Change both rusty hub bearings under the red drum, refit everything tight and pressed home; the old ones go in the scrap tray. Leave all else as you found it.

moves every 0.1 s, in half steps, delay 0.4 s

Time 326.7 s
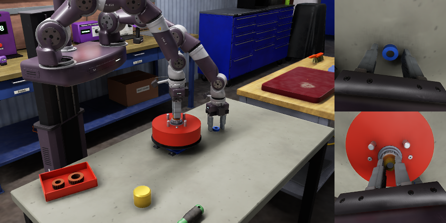C523 R508634547500600500505500600022e468519540 L556666580500600500595500532052e508560594

R496500499500606500500
R496500499498606500500
R496500499498604500500
R496500499500604500500
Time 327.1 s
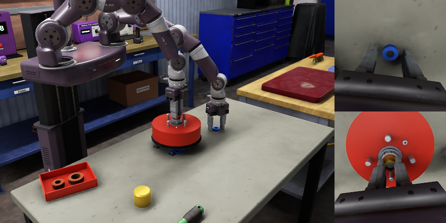C523 R508634547501600500575500566022e468519540 L556666580500600500595500532052e508560594

R496500501500606500500
R496500501499606502500
R496500499500606500500
R496500499500606500500
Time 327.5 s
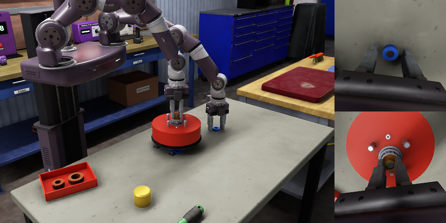C523 R508634547501600500600499492022e468519540 L556666580500600500595500532052e508560594

R498500499498582500500
R498500499500538500500
R498500499500510500500
hold
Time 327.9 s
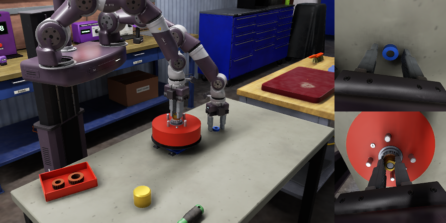C523 R508634547500600500563500422022e468520540 L556666580500600500595500532052e508560594

hold
hold
R498500499500498500513
hold
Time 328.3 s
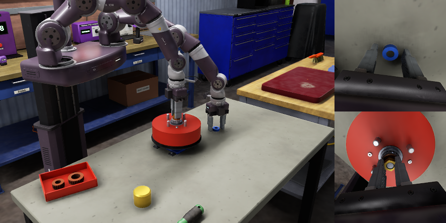C523 R508634547500600500539500408022e468520540 L556666580500600500595500532052e508560594

R498498500
hold
R498496499500476500500
R498498499500434500500
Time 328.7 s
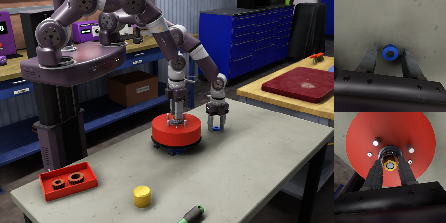C523 R508635547500600500540500408035e468520540 L556666580500600500595500532052e508560594

R498498499502404500500
R498498499502396500500
R498498499500396500500
R498498500500394500500
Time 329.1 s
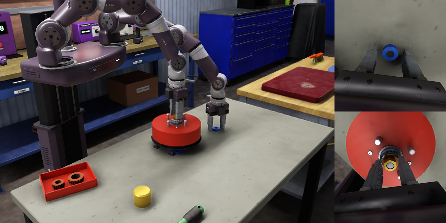C523 R508634547500600500560500420035e468520540 L556666580500600500595500532052e508560594

R498498500502394500500
R496498499502394500500
R496498499500394500500
R498498499500394500500
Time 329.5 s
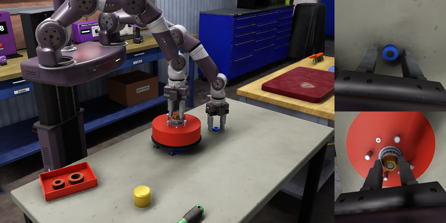C523 R508634547500600500599500487035e468520540 L556666580500600500595500532052e508560594

R498500499502396500500
R498500499502396500500
R496498499500394500500
R498498499500394500500
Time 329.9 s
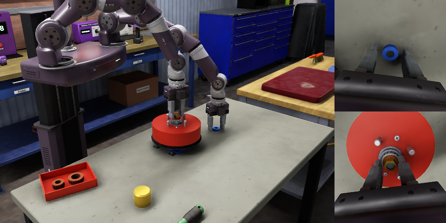C523 R508634547500600500577500563035e468520540 L556666580500600500595500532052e508560594

R498498499500396500500
R498498499500396500500
R496498501500394500500
R496498501500394500500
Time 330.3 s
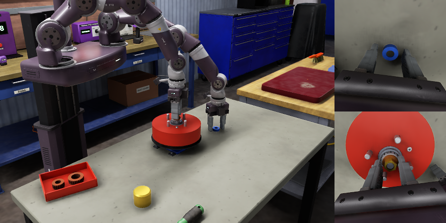C523 R508634547500600500508500600035e468520540 L556666580500600500595500532052e508560594

R498498499500394500500
R498498499502396500500
R498498499502396500500
R498498499500396500500
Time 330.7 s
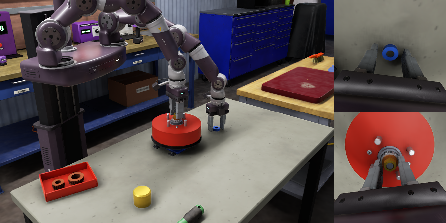C523 R508634547500600500434500575035e468520540 L556666580500600500595500532052e508560594

R498498499500394500500
R496498499500394500500
R498498499500396500500
R498498500502396500500
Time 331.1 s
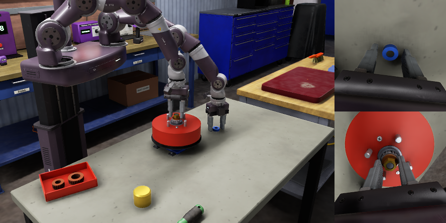C523 R508634547500600500400500505035e468520540 L556666580500600500595500532052e508560594

R498498499502418500500
R498498499500462500500
R498500499500492500500
hold
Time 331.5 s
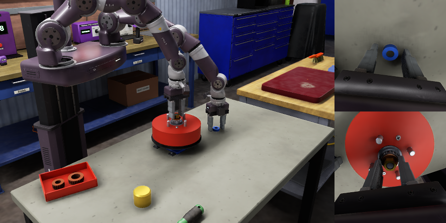C523 R508634547500600500427500431035e468520540 L556666580500600500595500532052e508560594

hold
R496496501500500498465
hold
R498498499500500500500
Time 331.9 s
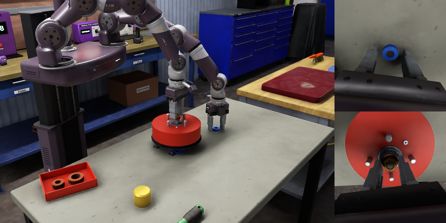C523 R508635547500600500440500420035e468520540 L556666580500600500595500532052e508560594

hold
R498500499500524500500
R498500499500566500500
R498500499500596500500
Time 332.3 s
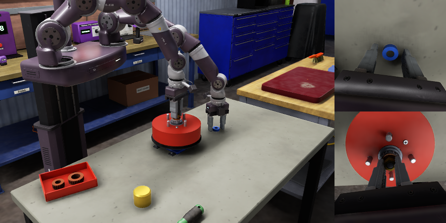C523 R508634547500600500440500420022e468520540 L556666580500600500595500532052e508560594

R498500499500604500500
R498500499498606500500
R498500499498606500500
R498500499498606500500
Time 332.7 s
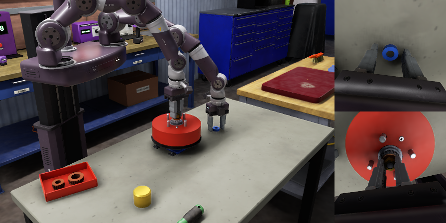C523 R508634547500600500412500452022e468520540 L556666580500600500595500532052e508560594

R496500499498604500500
R496500499498604500500
R496500499498606500500
R496500499498606500500
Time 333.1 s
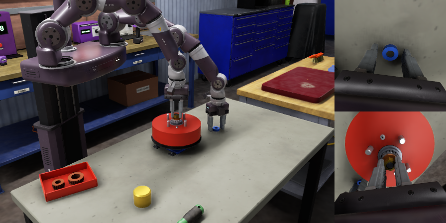C523 R508634547500600500405500531022e468520540 L556666580500600500595500532052e508560594

R496500499500606500500
R496500499500604500500
R496500499498604500500
R496500499498606500500
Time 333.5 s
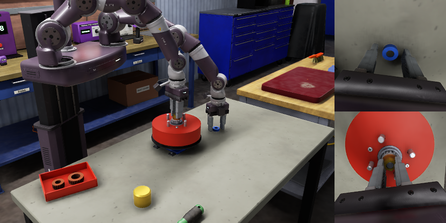C523 R509634547500600500456500590022e468520540 L556666580500600500595500532052e508560594

R496500499500606500500
R496500499500604500500
R496500499498606500500
R496500499498606500500
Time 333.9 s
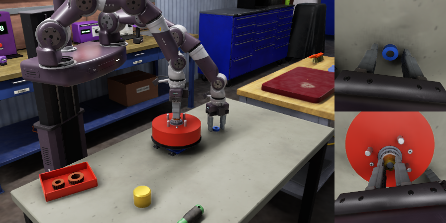C523 R509634547500600500535500594022e468520540 L556666580500600500595500532052e508560594

R496500501500604500500
R496500501500606500500
R496500501499606502500
R496500501500606500500
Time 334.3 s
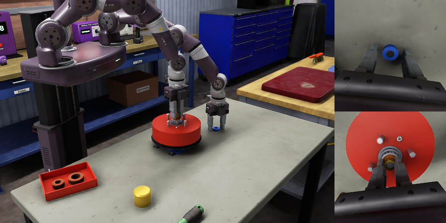C523 R508634547501600500591500540022e468520540 L556666580500600500595500532052e508560594

R496500501500604500500
R496500501500604500500
R498500500500606500500
R498500500500582500500
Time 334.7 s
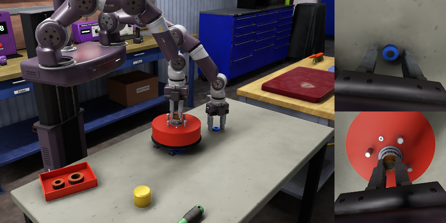C523 R508635547501600500592499462022e468520540 L556666580500600500595500532052e508560594

R498500500498540500500
hold
R498500500500502500500
hold
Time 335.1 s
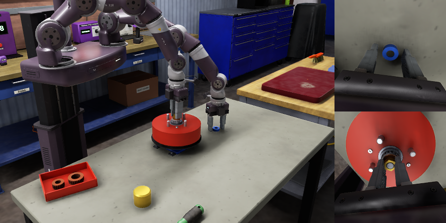C523 R508635547500600500544500410022e468520540 L556666580500600500595500532052e508560594

hold
R498500500500502500513
hold
R498498500500500500500
hold
R498498499500476500500
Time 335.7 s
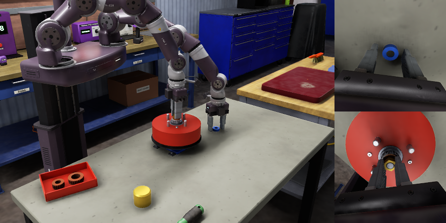C523 R508635547500600500540500408022e468520540 L556666580500600500595500532052e508560594

R498498499502434500500
R498498499502408500500
R498498499502400500500
R498498499500398500500
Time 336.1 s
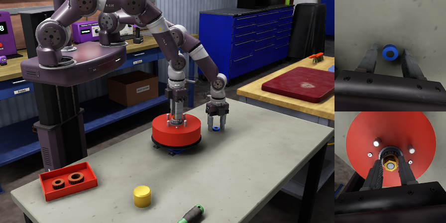C523 R508635547500600500542500409035e468520540 L556666580500600500595500532052e508560594

R498498499500396500500
R498498499502396500500
R498498499502398500500
R496498499502398500500
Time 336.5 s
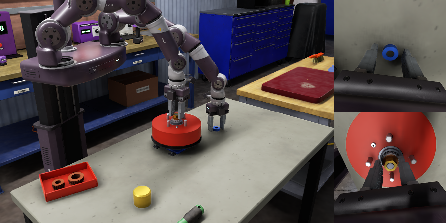C523 R508635547500600500590500456035e468520540 L556666580500600500595500532052e508560594

R496498501500398500500
R498500499500398500500
R498500499500398500500
R498498499502398500500
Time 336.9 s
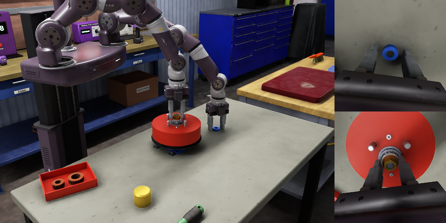C523 R508635547500600500594500533035e468520540 L556666580500600500595500532052e508560594

R498498499502396500500
R496498499500398500500
R496498499500398500500
R498498500500422500500
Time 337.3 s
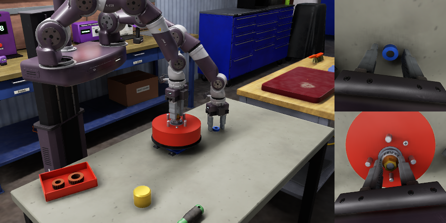C523 R508635547500600500543500590035e468520540 L556666580500600500595500532052e508560594

R498498500500462500500
hold
hold
R498498499500502500465
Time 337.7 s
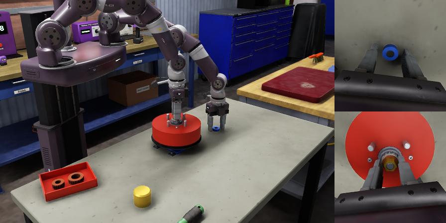C523 R508635547500600500469500595035e468520540 L556666580500600500595500532052e508560594

hold
hold
hold
R496498499500506500500
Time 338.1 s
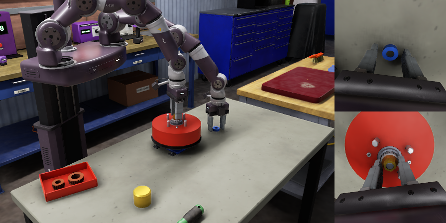C523 R508635547500600500460500592035e468520540 L556666580500600500595500532052e508560594

R496498499500538500500
R496498499500572500500
R496498499500588500500
R498498500500592500500
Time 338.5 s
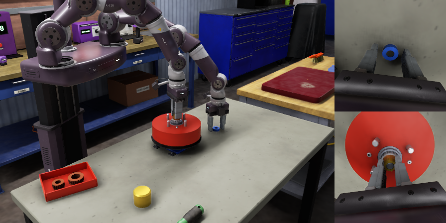C523 R508635547500600500461500592022e468520540 L556666580500600500595500532052e508560594

R498500499500592500500
R498500499498592500500
R498500499498590500500
R498498499500582498500
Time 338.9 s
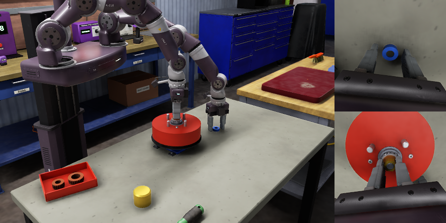C523 R508635547500600500511500599026e468520540 L556666580500600500595500532052e508560594

R498498499500550498500
hold
hold
R496498499500504500500
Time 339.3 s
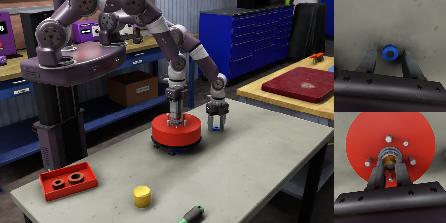C523 R508635547500600500571500570023e468520540 L556666580500600500595500532052e508560594

hold
R496498499500504500520 L498496499500500500460
L496496499500500500460
L496498499500500500466
L498498500
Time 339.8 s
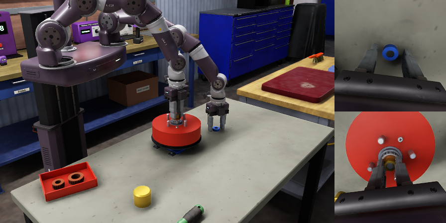C523 R508635547500600500580500560024e468520540 L556666580500600500595500532052e508560594

R500496498 L498492499
R497476497 L493468496
R494456493 L483442490
R489456478 L464424478500502500500
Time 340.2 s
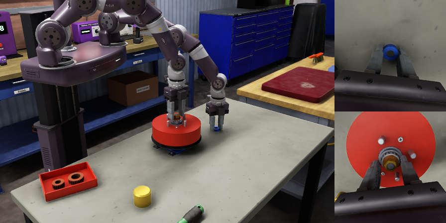C523 R508635547500600500581500559044e468520540 L556666580500600500595500532032e508560594

R482468457 L447414467500504500500
R476482432 L440412461
R471496412e494492473 L437416457500504502500e460418477
R467510403 L434420454
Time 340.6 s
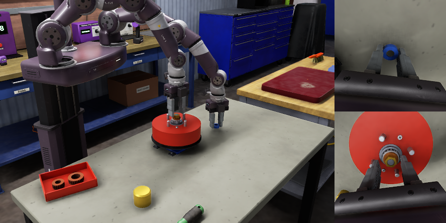C523 R508629545500600500581500559044e466514538 L554658578500600500595500532032e507546592

R467518401 L431426452501504504500
R465522401500500500500 L425436450501506504500
R465524403 L417446445
R467526403 L413458442500504502500
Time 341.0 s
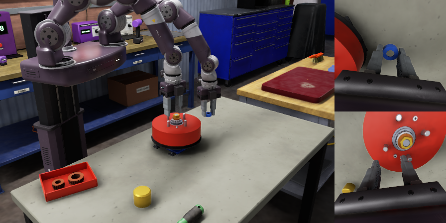C523 R503626530500600500581500559044e464511527 L542639570501600500596499529032e498526587

R467526403 L413468442
R467526403 L420484447499504502500
R467526403 L432502456
R467526403 L456520471
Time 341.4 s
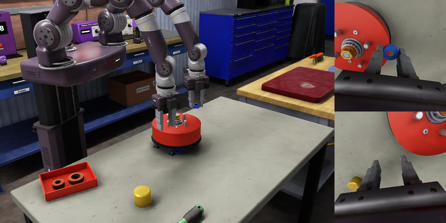C523 R496632508500600501581500559044e462513513 L525626558501600500597499526032e487513581

R469526402 L476528487
R470526404 L491520496500502500500
R468526405
R469524409
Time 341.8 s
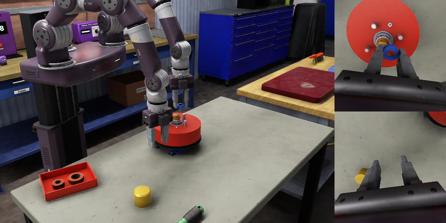C523 R489638486500600501581500559044e459519498 L510625547500600500597500524032e479512575

R470522417
R477516438
R486510458
R493504479
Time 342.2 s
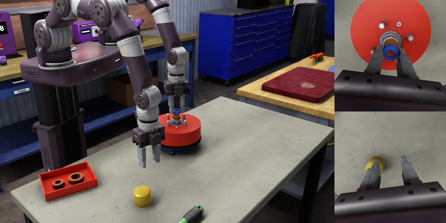C523 R482644465500600501581500559044e454526484 L508628546500600500597500523032e480514573

L499498504
hold
R499498502500500500500
R499498502
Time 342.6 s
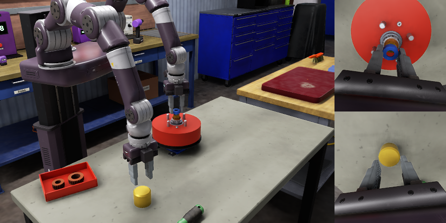C523 R478647452500600500581500559044e451531478 L508628546500600500597500523032e480514573

hold
hold
hold
R501496504 L499498504
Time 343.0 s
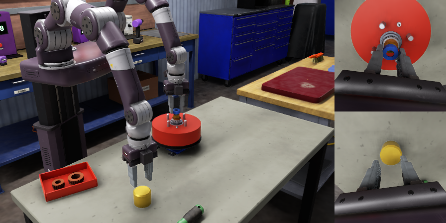C523 R478647452500600500581500559044e451531478 L508628546500600500597500523032e479513573

R501496506 L499498506
hold
R499498504
hold
hold
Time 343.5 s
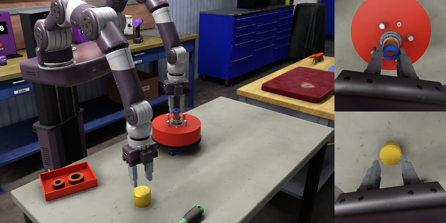C523 R478647452500600500581500559044e451530478 L508628546500600500597500523032e480513574

R499498502500500500534
hold
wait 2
R499508502 L500502502
R499532502 L500508502
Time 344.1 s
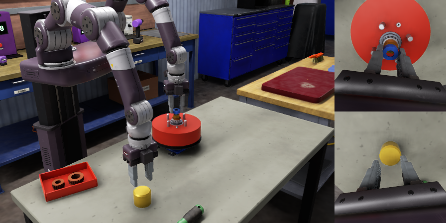C523 R478647452500600500581500559065e451530478 L508628546500600500597500523032e480513574

R500550502 L500512502
R500556502e510550491 L499516502
R499548502e510542489 L499516502
R499534502 L499516502
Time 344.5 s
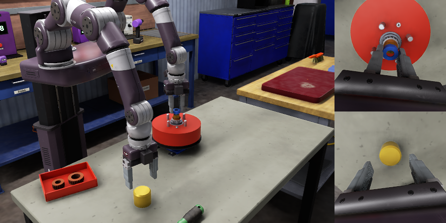C523 R478649452500600500581500559078e452534478 L508629546500600500597500523032e480514573

R499520502 L499512504
L499502504
hold
L499500502
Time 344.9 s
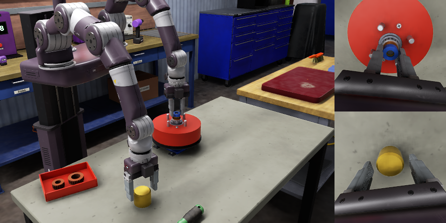C523 R478661452499600501581500559078e453543476 L509633546500600500597500523032e481517573

hold
hold
R499498502500500498460 L499500504500498500540
R499498502500500498460 L499500504500498500540
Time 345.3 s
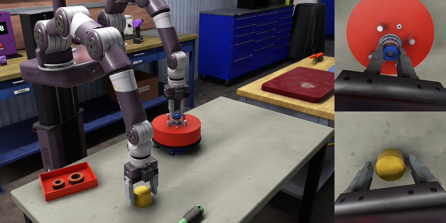C523 R478663452500600500581500559078e453544476 L509633546500600500597500523032e481517573

R499498502500500500460 L499500502500500500540
R499496502500500500490 L499500502500500500529
R499496502500500500490
R499498502500500500490 L499498502
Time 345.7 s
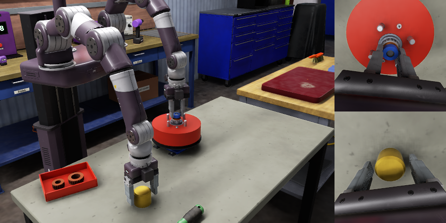C523 R478663452500600500581500559056e453544476 L509633547500600500597500524050e481517573

R499496502 L499494502
R502474510498496500500 L501476504
R505452521498492500500 L506456507
R513444546500488500500 L519454518
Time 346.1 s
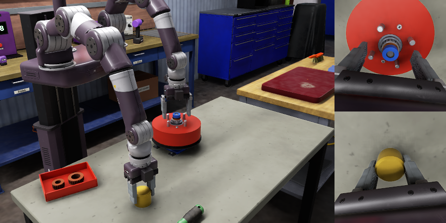C523 R478663452500600500581500559055e453544476 L508633547500600500597500524094e481518573

R521448573502482500500 L536462533500498500500
R527452588500478502500 L558472548500496500500
R530454594500474502500 L577476558500496500500
R531454598502472500500 L582480563500496500500
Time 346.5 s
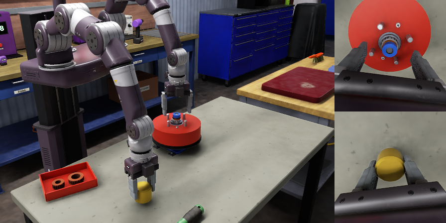C523 R479656455500600499578500562055e455535479 L510627547500600500597500524094e480512575

R529454598502472500500 L582480563500496498500
R527452597502470500500 L583480565501496498500
R528452596502470500500 L583480565502494500500
R528454596502470501500 L580480561
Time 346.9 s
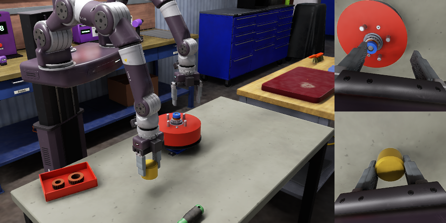C523 R485646474500600499566501575055e460524493 L524621558499600500596501526094e487511584

R528454596502468501500 L572482555500496498500
R530454596502468500500 L557486544
R530454596502470500500 L538490530501498498500
R528454596502470500500 L518494514
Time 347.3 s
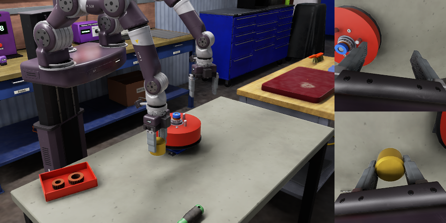C523 R492636495500600499548500588055e462515508 L542617572499600500595501530094e496513592

R527454597502472500500 L503496503
R528464596500474500500
R531476598500474500500 L498498499
R530490592502478500500
